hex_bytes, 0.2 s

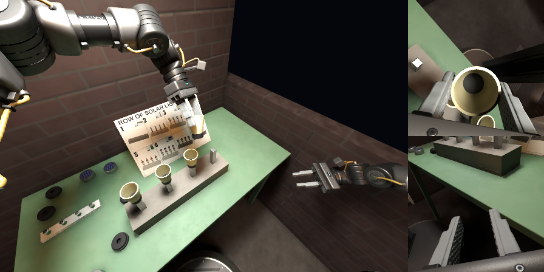R 391 565 302, -95 32 5, 2 -8 100, 35. L -26 294 364, 42 77 -48, -34 -36 -87, 54. Base. Camera 663, 0 71 70, 100 0 0

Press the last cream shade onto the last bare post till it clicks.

800800800800800800AEB7D964E9BB9096F3935994800800800
